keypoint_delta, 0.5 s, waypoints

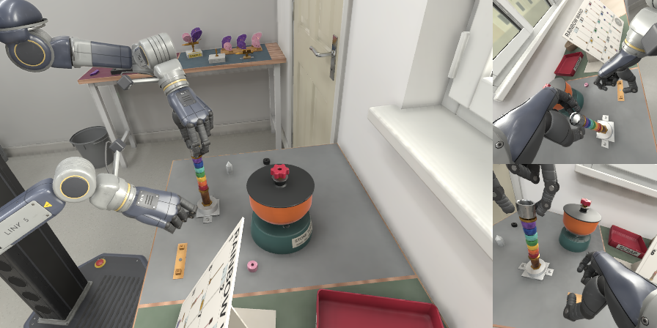R -208 492 490, 6 93 37, 99 -1 -13, 29, tips 16 17 107, 16 78 108, 6 44 74, -10 40 66, -22 39 60. L -159 377 607, 0 100 0, -63 0 78, 29, tips 15 -25 124, 24 -69 125, 6 -69 125, -10 -40 61, -21 -39 56. Base. Camera 585, -5 58 81, 100 8 0

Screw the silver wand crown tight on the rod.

R501499500498500500498501500t500500500i501501501m500500500r500500500l500500500 L500500498487501461514500541t500500500i500500500m500499500r500500504l501500504 B500500500
